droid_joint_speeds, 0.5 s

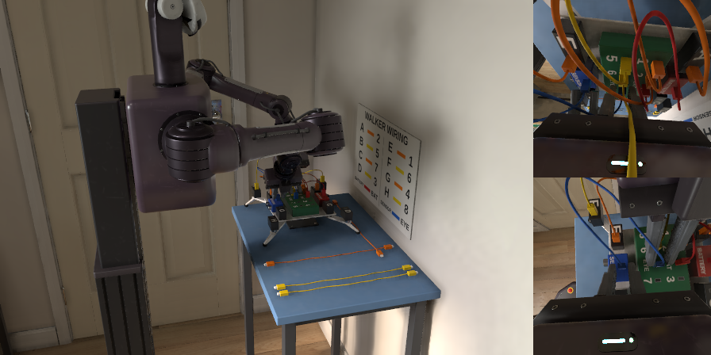R joints 90 -10 -110 83 -37 0 94, 377 269 105, 0 54 -84, 100 0 0, 19. L joints 99 74 -119 100 -54 28 29, 438 289 105, -1 -55 -84, 100 0 0, 19. Torso joints 749. Base. Camera -1 -1181 789, 21 90 -38, 97 -23 -2

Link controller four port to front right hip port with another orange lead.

[0.20, 0.29, 0.19, 0.37, -0.17, 0.03, 0.10, 0.77, 0.26, 0.13, 0.12, -0.01, -0.45, 0.08, -0.13, 0.83, 0.000, 0.000, 0.000, 0.000]
